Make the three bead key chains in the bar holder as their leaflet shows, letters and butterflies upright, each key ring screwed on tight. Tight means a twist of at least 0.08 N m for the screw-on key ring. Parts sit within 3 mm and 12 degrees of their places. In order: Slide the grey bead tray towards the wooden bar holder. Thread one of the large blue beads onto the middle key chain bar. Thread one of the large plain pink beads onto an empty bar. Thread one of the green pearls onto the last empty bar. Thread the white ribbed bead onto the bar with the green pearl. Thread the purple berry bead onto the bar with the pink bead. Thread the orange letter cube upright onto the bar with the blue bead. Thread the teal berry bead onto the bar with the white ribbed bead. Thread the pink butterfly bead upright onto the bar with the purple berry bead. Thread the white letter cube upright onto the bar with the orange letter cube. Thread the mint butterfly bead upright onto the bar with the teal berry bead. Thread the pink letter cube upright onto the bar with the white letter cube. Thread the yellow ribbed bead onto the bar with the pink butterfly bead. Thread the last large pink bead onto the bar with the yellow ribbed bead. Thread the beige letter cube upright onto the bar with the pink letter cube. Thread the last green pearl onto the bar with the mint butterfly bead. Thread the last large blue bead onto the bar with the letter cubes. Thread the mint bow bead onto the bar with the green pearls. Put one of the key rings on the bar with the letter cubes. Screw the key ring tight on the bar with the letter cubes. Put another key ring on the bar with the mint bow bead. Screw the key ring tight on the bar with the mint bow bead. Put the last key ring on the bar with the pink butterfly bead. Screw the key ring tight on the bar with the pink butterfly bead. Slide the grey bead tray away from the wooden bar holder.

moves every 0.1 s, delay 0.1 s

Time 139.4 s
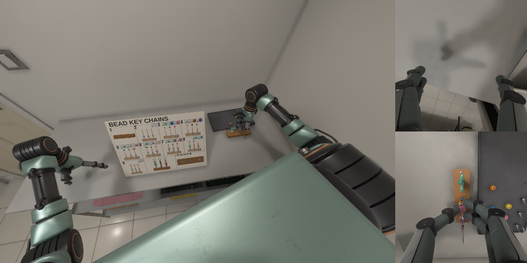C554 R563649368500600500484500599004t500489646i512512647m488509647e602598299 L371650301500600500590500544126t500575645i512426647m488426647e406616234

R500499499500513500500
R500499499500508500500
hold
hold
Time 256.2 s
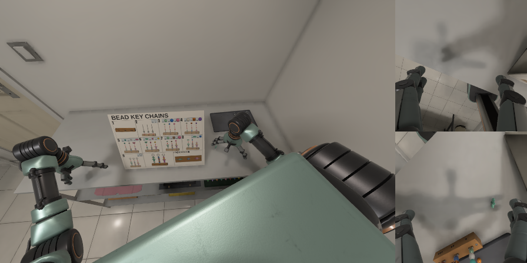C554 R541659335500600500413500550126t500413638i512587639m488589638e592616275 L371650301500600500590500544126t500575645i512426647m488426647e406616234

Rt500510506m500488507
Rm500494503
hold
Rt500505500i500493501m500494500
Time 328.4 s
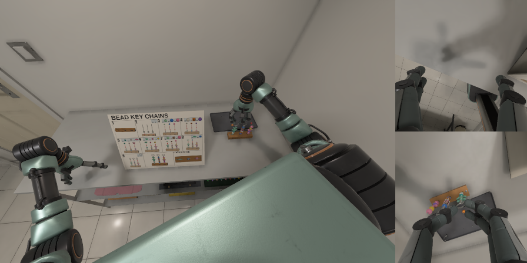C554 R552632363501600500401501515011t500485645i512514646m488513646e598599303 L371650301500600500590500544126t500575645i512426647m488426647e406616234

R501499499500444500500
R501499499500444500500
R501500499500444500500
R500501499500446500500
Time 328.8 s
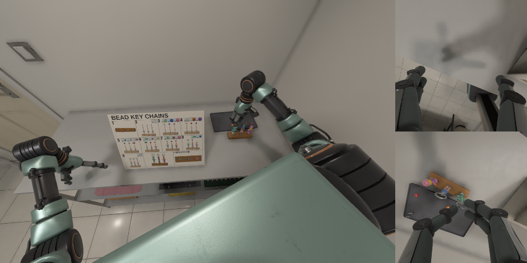C554 R553632363500600500423500436011t500485645i512514646m488513646e598598303 L371650301500600500590500544126t500575645i512426647m488426647e406616234

R500505498499449500500
R501509498500455500500
R501512498500467500500
R501511498500482500500
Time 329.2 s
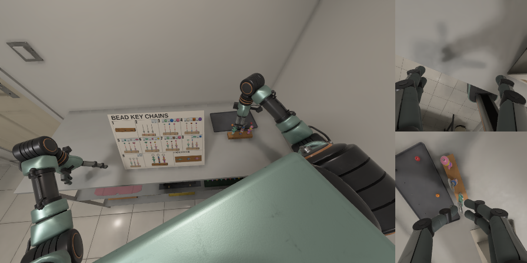C554 R553635363500600500484500401011t500485645i512514646m488513646e598599302 L371650301500600500590500544126t500575645i512426647m488426647e406616234

R500506499500492500500
hold
hold
Rt500501500
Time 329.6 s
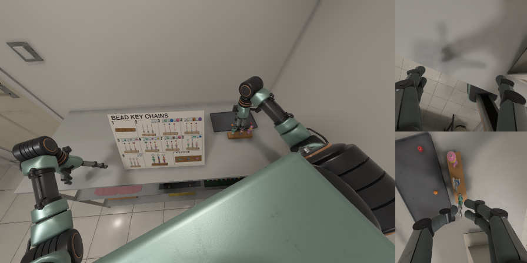C554 R553638363500600500495500400011t500485645i512514646m488513646e597601301 L371650301500600500590500544126t500575645i512426647m488426647e406616234

Rt500505500i500496500m500496500
hold
Rt500505500i500495500m500496500
Rt500505500i500495500m500496500
Rt500505500i500495500m500496500
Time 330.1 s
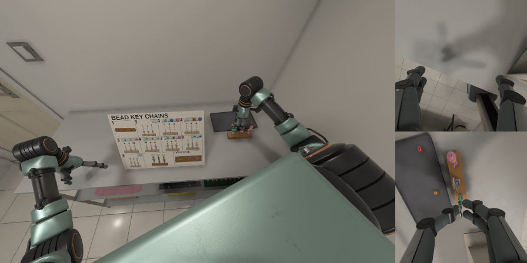C554 R553638363500600500495500400002t500491645i512510646m488510646e597601301 L371650301500600500590500544126t500575645i512426647m488426647e406616234

Ri500495500m500496500
R500499498500509500500t500501500i500499500m500499500
R500499498500522500500t500505497i500497498m500496498
R500499499500535500500t500509495i500495497m500493497
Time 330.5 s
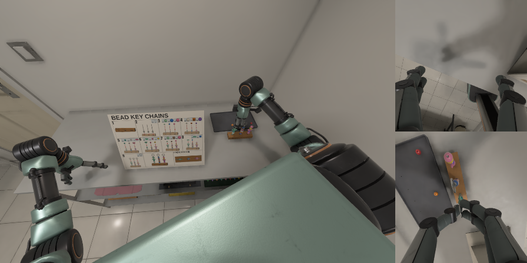C554 R553638363500600500485500401000t500493646i512506647m488508647e597601301 L371650301500600500590500544126t500575645i512426647m488426647e406616234

R499499499501547500500t500511494i500493496m500491496
R499499499501554500500
R499499499500555500500
R499499500500556500500
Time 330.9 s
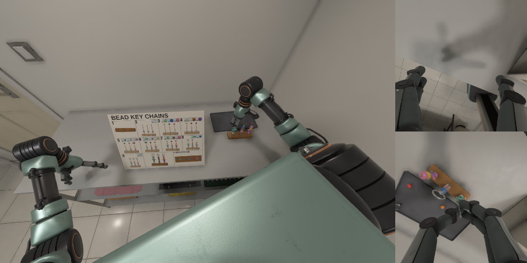C554 R552638363500600500425500434000t500496644i512504645m488507646e597601301 L371650301500600500590500544126t500575645i512426647m488426647e406616234

R499499500500556500500
R500499500500555500500
R500499500500555500500
R500499500501555500500
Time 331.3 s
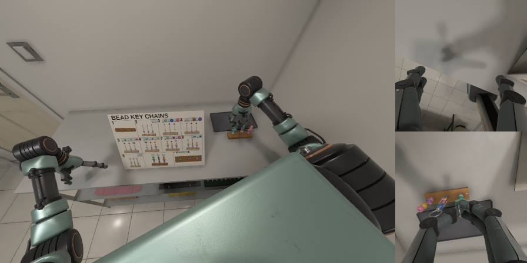C554 R552638364501600499401501512000t500496644i512504645m488507646e596602301 L371650301500600500590500544126t500575645i512426647m488426647e406616234

R500499500501556500500
R501499500500556500500
R501499500500555500500
R501499500501556500500
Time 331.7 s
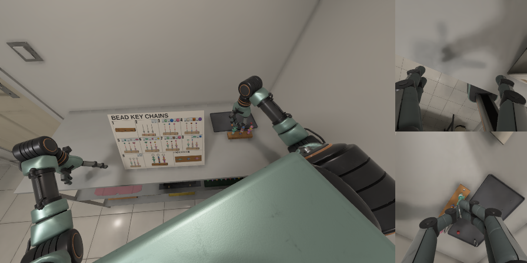C554 R552638364500600499442501582000t500496644i512504645m488507646e596602302 L371650301500600500590500544126t500575645i512426647m488426647e406616234

R501499500501555500500
R501499499500541500500
R501499499500518500500
Ri500495498m500491496
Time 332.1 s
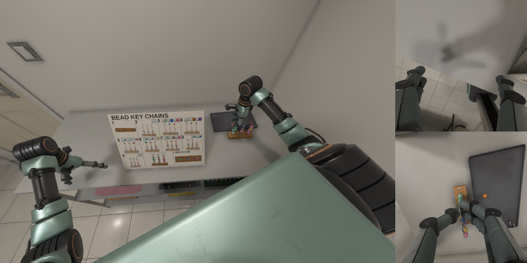C554 R552638364500600499505501600000t500496644i512504645m488507646e596602302 L371650301500600500590500544126t500575645i512426647m488426647e406616234

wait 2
Rt500504498i500498499m500496498
Rt500499500i500500499m500501500
Rt500498500i500502500m500502500
Rt500497500i500503500m500503500
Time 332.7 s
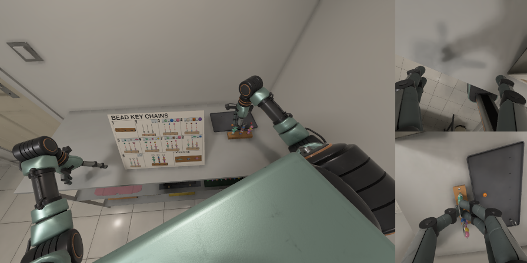C554 R553638364500600500506500600000t500495644i512505645m488508646e596601302 L371650301500600500590500544126t500575645i512426647m488426647e406616234

Rt500496500i500504500m500504500
Rt500493500i500506500m500505500
Rt500493501i500506501
hold
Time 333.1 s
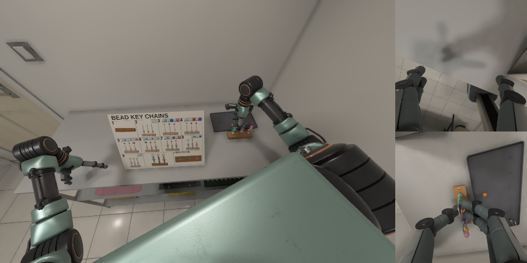C554 R553638364500600500506500600004t500489644i512509645m488512646e596601302 L371650301500600500590500544126t500575645i512426647m488426647e406616234

Ri500503501
Ri500502501
R499495499500494500500t500499500
R498489499500485500500
R499486498500470500500
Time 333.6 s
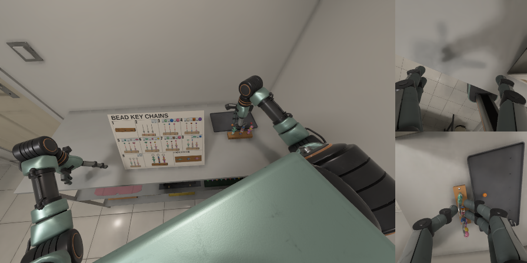C554 R552637364500600500503500600011t500486645i512513646m488514646e596601302 L371650301500600500590500544126t500575645i512426647m488426647e406616234

R500487496500455500500
R500490497500447500500
R500495498500445500500
R501498498500444500500
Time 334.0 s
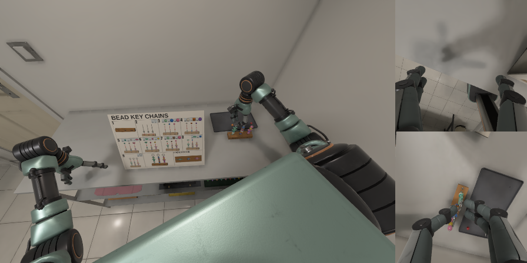C554 R552633364500600500446500584011t500485645i512513646m488514646e597599303 L371650301500600500590500544126t500575645i512426647m488426647e406616234

R501499498500443500500
R501498498500443500500
R501499498500443500500
R501499498500444500500
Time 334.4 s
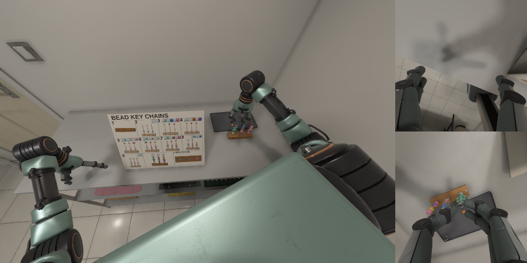C554 R552632363500600500401500515011t500485645i512513646m488514646e598599303 L371650301500600500590500544126t500575645i512426647m488426647e406616234

R501499499500445500500
R501499499500444500500
R501500499500444500500
R501503498500447500500
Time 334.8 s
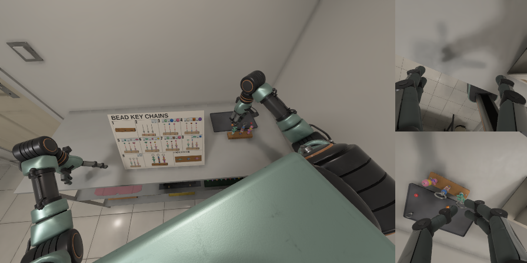C554 R553632363500600500423500436011t500485645i512513646m488514646e598598303 L371650301500600500590500544126t500575645i512426647m488426647e406616234

R501507498500451500500
R500510498500462500500
R500512498500475500500
R501509499500487500500
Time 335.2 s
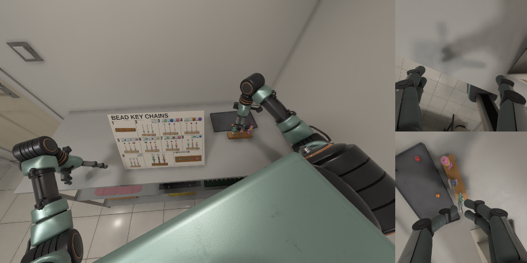C554 R553635363500600500484500401011t500485645i512513646m488514646e598599302 L371650301500600500590500544126t500575645i512426647m488426647e406616234

hold
hold
hold
Rt500504500i500495500m500496500
hold
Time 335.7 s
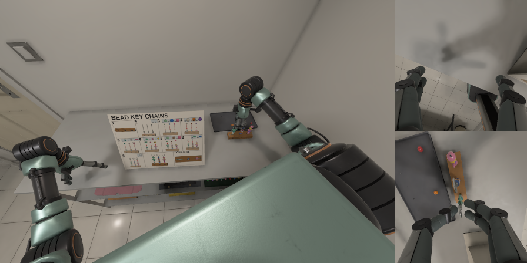C554 R553638363500600500495500400011t500485645i512513646m488514646e598600301 L371650301500600500590500544126t500575645i512426647m488426647e406616234

Rt500504500i500495500m500496500
Rt500504500i500495500m500495500
Rt500504500i500495500
Rt500504500m500495500
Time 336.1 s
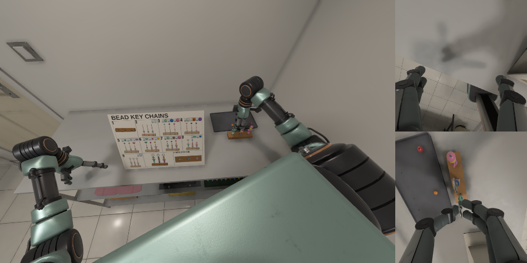C554 R553638363500600500495500400002t500490645i512508647m488509646e598600301 L371650301500600500590500544126t500575645i512426647m488426647e406616234

R500499499500508500500t500501500i500499500m500499500
R499499499500522500500t500503498i500498498m500497498
R499499499500536500500t500505497i500496498m500496497
R499499499500547499500t500504498i500498499m500496498
